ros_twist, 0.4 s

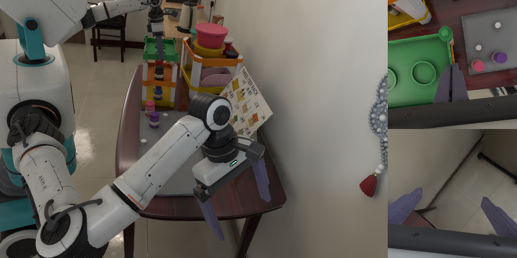R 427 -546 1110, 33 -26 -91, -94 -22 -27, 128. L 594 417 1053, 16 -6 -99, -32 -95 0, 2. Base. Camera 94 -864 1626, 41 71 -58, 90 -42 12

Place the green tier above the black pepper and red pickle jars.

right_twist: {linear: {x: 0.000, y: 0.000, z: 0.000}, angular: {x: 0.00, y: 0.00, z: 0.00}}
right_gripper: {position: 0.128}
left_twist: {linear: {x: -0.002, y: -0.001, z: -0.013}, angular: {x: 0.00, y: -0.01, z: -0.02}}
left_gripper: {position: 0.000}
cmd_vel: {linear: {x: 0.000, y: 0.000}, angular: {z: 0.000}}
